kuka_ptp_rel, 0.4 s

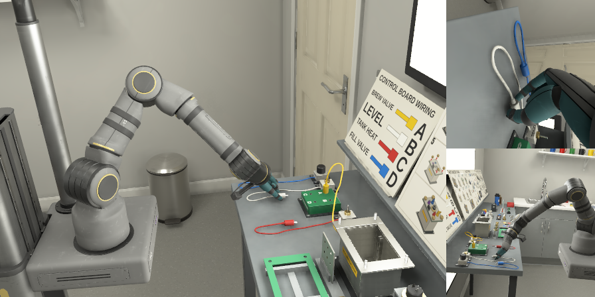R joints 127 -41 127 115 -71 -56 11, 525 151 11, 58 -1 -82, 2 100 0, 10, tips 12 23 104, 12 56 106, 5 37 62. Torso joints 570. Base. Camera 355 -951 718, 2 90 -45, 100 -5 -6

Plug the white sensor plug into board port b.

GRIP(0.0)
SET_thumb({thumb_x 0.2, thumb_y 5.2, thumb_z 0.1})
SET_index({index_x 1.1, index_y -7.2, index_z -0.3})
